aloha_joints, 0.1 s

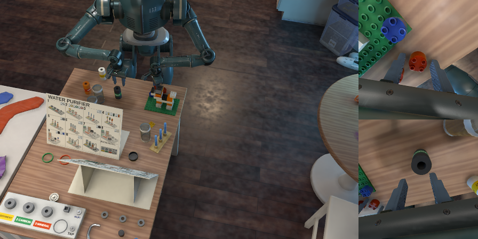R joints 65 41 -77 120 -108 96 91, 369 -134 111, 0 0 -100, -28 -96 0, 42. L joints 58 32 -90 118 58 -89 -160, 317 79 19, 0 1 -100, -92 -39 0, 47. Torso joints 376. Base. Camera 1680 146 1567, -58 4 -81, 1 100 4
[1.015, 0.553, -1.566, 2.061, 1.018, -1.550, -2.801, 0.43, 1.143, 0.724, -1.340, 2.094, -1.879, 1.670, 1.596, 0.39, 0.376, 0.000, 0.000, 0.000]

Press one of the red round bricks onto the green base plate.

[1.015, 0.553, -1.566, 2.061, 1.018, -1.550, -2.801, 0.06, 1.143, 0.724, -1.340, 2.094, -1.879, 1.670, 1.596, 0.39, 0.376, 0.000, 0.000, 0.000]
